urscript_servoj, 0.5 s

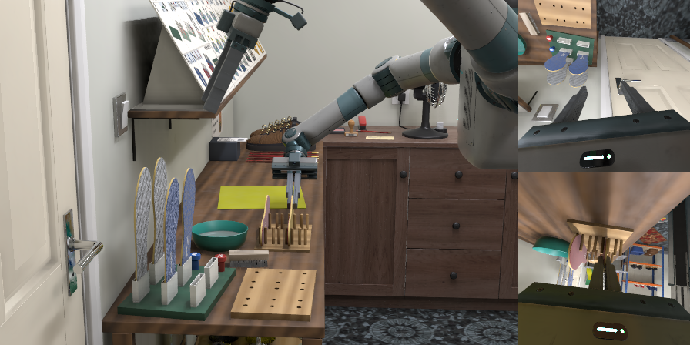R joints 61 70 -95 79 155 -65 64, 509 -395 886, 2 86 -51, -100 2 0, 4. L joints 136 46 -121 111 97 -72 -109, 635 279 1258, 43 4 -90, -18 98 -4, 81. Torso joints 782. Base. Camera 440 1682 1446, 8 -97 -22, -100 -8 -1
servoj([1.0628, 1.2266, -1.6628, 1.3706, 2.7033, -1.1369, 1.1149]) # right
rq_move(248) # right
servoj([2.3702, 0.8065, -2.1149, 1.9420, 1.6855, -1.2570, -1.9096]) # left
rq_move(94) # left
set_torso([0.782])
set_base([0.000, 0.000, 0.0000])

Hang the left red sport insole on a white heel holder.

servoj([1.0852, 1.2864, -1.5807, 1.4690, 2.6488, -1.1487, 1.2127]) # right
rq_move(255) # right
servoj([2.3725, 0.8062, -2.1135, 1.9398, 1.6888, -1.2595, -1.9122]) # left
set_torso([0.780])
set_base([0.000, 0.000, -0.0002])
